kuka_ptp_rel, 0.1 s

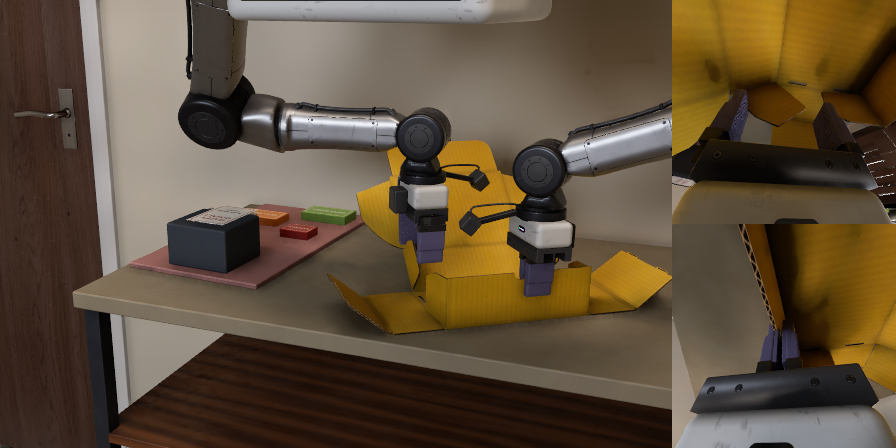R joints 52 27 -110 107 44 -69 -41, 299 -82 54, -1 0 -100, 69 72 -1, 3. L joints 25 32 -74 114 31 -90 29, 297 103 84, 1 1 -100, -70 -71 -2, 82. Torso joints 567. Base. Camera -752 -427 451, 80 53 -27, 55 -84 0

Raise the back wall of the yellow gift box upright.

R: GRIP(0.0)
L: PTP_REL {A1 -0.22, A2 -0.45, A3 0.00, A4 0.29, A5 0.34, A6 -0.42, A7 0.35}
L: GRIP(74.5)
